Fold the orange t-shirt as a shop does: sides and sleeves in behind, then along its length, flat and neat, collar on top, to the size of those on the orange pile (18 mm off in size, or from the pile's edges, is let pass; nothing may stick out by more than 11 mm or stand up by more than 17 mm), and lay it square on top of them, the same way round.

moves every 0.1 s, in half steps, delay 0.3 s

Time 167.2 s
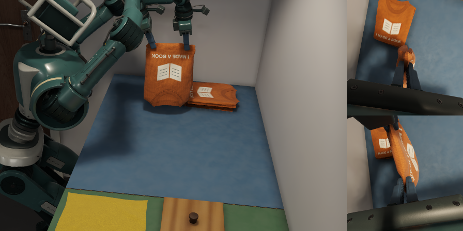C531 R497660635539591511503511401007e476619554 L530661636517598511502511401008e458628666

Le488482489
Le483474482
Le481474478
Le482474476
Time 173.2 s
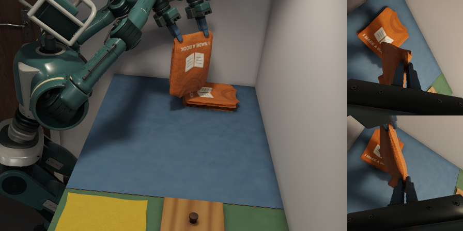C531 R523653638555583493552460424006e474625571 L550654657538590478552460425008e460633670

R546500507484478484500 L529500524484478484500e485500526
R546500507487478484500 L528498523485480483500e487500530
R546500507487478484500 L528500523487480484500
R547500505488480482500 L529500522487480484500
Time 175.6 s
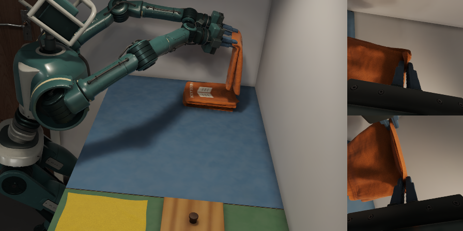C531 R580656647593524529526404495006e488641567 L587657679597526502526404494007e458641685

R529504503499492487500 L521504505496494488500e518532498
R524502504498492489500 L518502505498494489500
R521504505498492489500 L517500507498492489500
R519502503499494490500 L516500506498494489500
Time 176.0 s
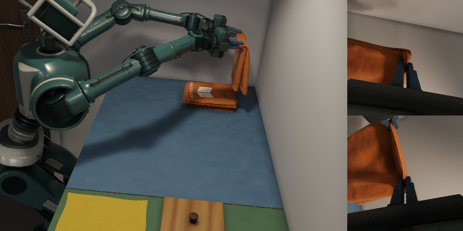C531 R587657648592515535517402497006e491647567 L591658680598517508517402497007e461642680

R518504502498494492500 L514502504499494490500
R515500503500496493500 L511500505500496493500
R513502502499496494500 L511500502499496494500
R512500501499496494500 L508500503499496494500
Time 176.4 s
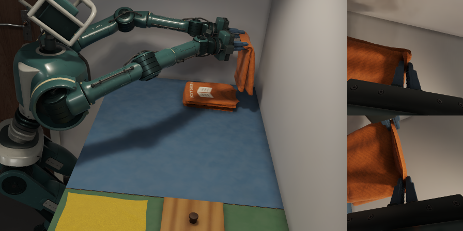C531 R591658648591509540510401499006e492651569 L594658681599510511510400499007e464650681

R509500501 L506502502
R506500502
R502500501501500498500 L502500501499500497500
hold
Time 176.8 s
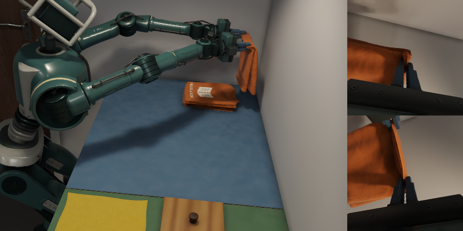C531 R594658649590505543506400500006e492655571 L596659682599506514506400500007e466654680

R501500498
R501498498498500499500 L500498500
hold
hold
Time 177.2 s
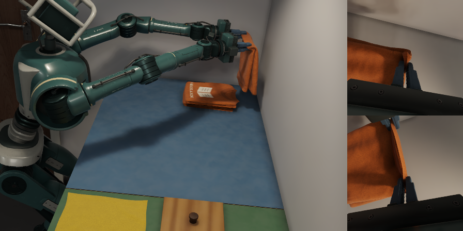C531 R594658649590505543506400499006e492656571 L596659682599505514505400500007e467655680

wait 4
R500502500 L502500501
R500504500 L502504501502498501500
R500508500 L502508501
R500512500 L500510500
R499516502 L499516502
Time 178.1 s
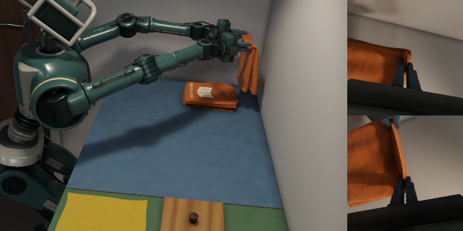C531 R595658649590505543505400500006e492656571 L596659682599505514505400500007e467655679

R499520502 L501520503
R500522500 L502522501
R500526500 L499524502
R500528500 L499528502
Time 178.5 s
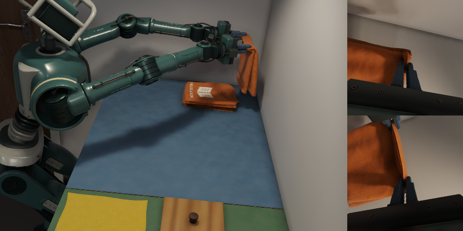C531 R594660649590505543505400500006e493657571 L596661682599505515506400499007e467656680

R499530502 L499530502
R497532501 L498532499
R496534499501500503500 L494534501501500503500
R491536499501500506500 L491536503501500506500
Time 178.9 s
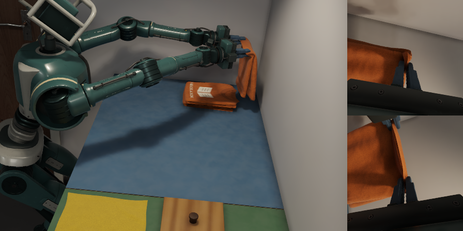C531 R594666649590505543505400500006e493659570 L596666682599505515506400499007e467660681

R487536501502502508500 L487538501500500507500
R482536502501502510500 L484538502499500512500
R480536501499502512500 L481536504501500513500
R478532500500502514500 L476530503501500513500
